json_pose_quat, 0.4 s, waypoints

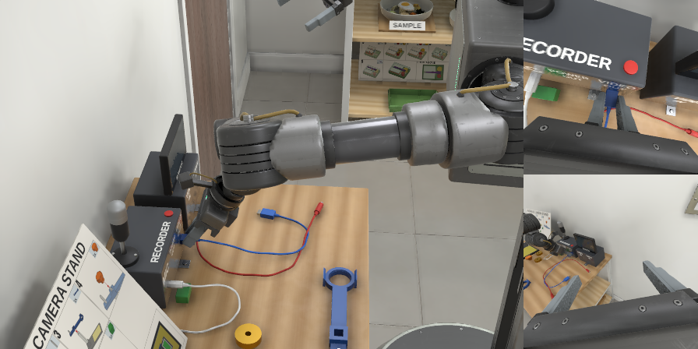R 475 -347 314, 73 57 -38, 66 -74 15, 110. L 614 158 50, 56 3 -83, 7 -100 1, 20. Camera 240 1254 1042, 16 -79 -59, -98 -18 -2
{"right": {"position": [0.475, -0.347, 0.314], "rotation": [0.138, -0.760, -0.335, -0.539], "gripper": 0.110}, "left": {"position": [0.614, 0.158, 0.050], "rotation": [0.007, -0.956, -0.036, -0.292], "gripper": 0.020}}

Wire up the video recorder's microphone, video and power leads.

{"right": {"position": [0.476, -0.347, 0.314]}, "left": {"position": [0.612, 0.158, 0.050], "rotation": [0.011, -0.955, -0.035, -0.293], "gripper": 0.043}}
